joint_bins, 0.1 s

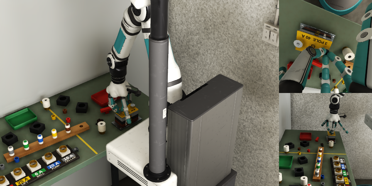R joints 13 15 134 0 30 -63, 422 -83 93, 1 0 -100, 64 77 1, 6, tips 0 -11 147, 112 -36 130, 8 9 147, -5 8 146, -112 -36 129. Torso joints 724. Base. Camera -748 928 1250, 59 -57 -57, -70 -71 -1

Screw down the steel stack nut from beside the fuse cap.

128 128 128 127 128 170 12 128 128 128 128 128 128 128 128 128 128 128 128 128 128 128 128 128 128 128
